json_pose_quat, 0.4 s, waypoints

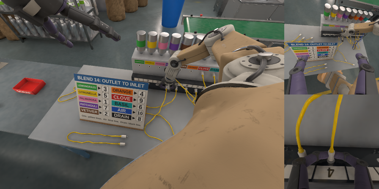R 338 -577 51, 16 -22 -96, 82 58 1, 9, tips 0 -14 129, 0 12 129. L 365 -164 555, 11 -57 -81, -83 -51 25, 126, tips 0 75 146, 0 -74 147. Base. Head -45 52. Camera 66 -55 703, 43 -43 -79, -71 -71 0
{"right": {"position": [0.338, -0.577, 0.051], "rotation": [0.124, 0.455, 0.880, -0.060], "gripper": 0.009, "thumb": [0.000, -0.014, 0.129], "index": [0.000, 0.012, 0.129]}, "left": {"position": [0.365, -0.164, 0.555], "rotation": [0.241, 0.848, -0.434, 0.186], "gripper": 0.126, "thumb": [0.000, 0.075, 0.146], "index": [0.000, -0.074, 0.147]}, "base": [0.000, 0.000, 0.000], "head": [-0.785, 0.909]}

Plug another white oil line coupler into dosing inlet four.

{"right": {"position": [0.347, -0.589, 0.052], "rotation": [0.126, 0.456, 0.879, -0.061], "gripper": 0.000, "thumb": [0.000, 0.003, 0.117], "index": [0.000, -0.014, 0.110]}, "left": {"position": [0.365, -0.165, 0.554], "rotation": [0.241, 0.848, -0.434, 0.185]}}
